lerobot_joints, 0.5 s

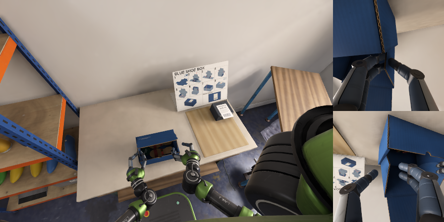R joints -35 -38 114 -70 -62 -26, 375 -173 152, 77 20 -61, -31 95 -9, 46, tips 0 -32 146, 12 31 147, -12 31 147. L joints -60 -18 79 -94 -83 11, 412 50 125, 94 -29 -20, 33 92 23, 0, tips 0 6 144, 12 -10 147, -12 -5 145. Torso joints 759. Base. Head -16 56. Camera 99 -20 972, 54 -15 -83, -28 -96 0
{"right_j1.pos": -35.2, "right_j2.pos": -37.8, "right_j3.pos": 113.8, "right_j4.pos": -69.9, "right_j5.pos": -62.0, "right_j6.pos": -26.4, "right_grip.pos": 36, "right_thumb_x.pos": 0.0, "right_thumb_y.pos": -32.0, "right_thumb_z.pos": 145.7, "right_index_x.pos": 11.5, "right_index_y.pos": 30.7, "right_index_z.pos": 146.7, "right_middle_x.pos": -11.5, "right_middle_y.pos": 30.7, "right_middle_z.pos": 146.6, "left_j1.pos": -59.9, "left_j2.pos": -18.4, "left_j3.pos": 79.3, "left_j4.pos": -93.9, "left_j5.pos": -82.6, "left_j6.pos": 11.5, "left_grip.pos": 0, "left_thumb_x.pos": 0.0, "left_thumb_y.pos": 6.4, "left_thumb_z.pos": 144.0, "left_index_x.pos": 11.5, "left_index_y.pos": -10.4, "left_index_z.pos": 146.8, "left_middle_x.pos": -11.5, "left_middle_y.pos": -5.4, "left_middle_z.pos": 145.3, "t1.pos": 758.5, "forward.pos": 0.0, "left.pos": 0.0, "turn_left.pos": 0.0, "pan.pos": -16.1, "tilt.pos": 56.0}

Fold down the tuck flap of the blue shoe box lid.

{"right_j1.pos": -19.0, "right_j2.pos": -26.5, "right_j3.pos": 130.6, "right_j4.pos": -46.0, "right_j5.pos": -72.3, "right_j6.pos": -96.0, "right_grip.pos": 36, "right_thumb_x.pos": 0.0, "right_thumb_y.pos": -31.9, "right_thumb_z.pos": 145.7, "right_index_x.pos": 11.5, "right_index_y.pos": 31.7, "right_index_z.pos": 146.3, "right_middle_x.pos": -11.5, "right_middle_y.pos": 30.6, "right_middle_z.pos": 146.6, "left_j1.pos": -59.9, "left_j2.pos": -18.3, "left_j3.pos": 79.0, "left_j4.pos": -94.2, "left_j5.pos": -82.6, "left_j6.pos": 11.3, "left_grip.pos": 0, "left_thumb_x.pos": 0.0, "left_thumb_y.pos": -12.7, "left_thumb_z.pos": 133.9, "left_index_x.pos": 11.5, "left_index_y.pos": 17.5, "left_index_z.pos": 130.8, "left_middle_x.pos": -11.5, "left_middle_y.pos": 4.1, "left_middle_z.pos": 140.3, "t1.pos": 758.4, "forward.pos": 0.0, "left.pos": 0.0, "turn_left.pos": 0.0, "pan.pos": -16.0, "tilt.pos": 56.0}
